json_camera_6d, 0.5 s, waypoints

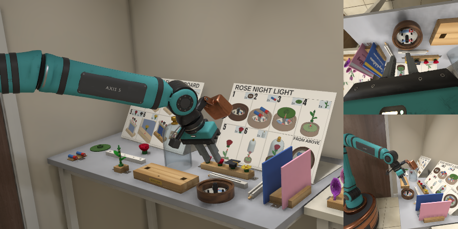R 119 127 1315, 44 77 47, -77 5 64, 28. Camera 595, -9 -97 -25
{"arm": {"position": [0.119, 0.127, 1.315], "rotation": [-0.469, 0.639, -0.609, -0.765, 0.051, 0.642], "gripper": 0.028}}

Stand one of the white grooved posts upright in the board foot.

{"arm": {"position": [0.188, 0.162, 1.285], "rotation": [-0.412, 0.698, -0.586, -0.765, 0.085, 0.638], "gripper": 0.028}}
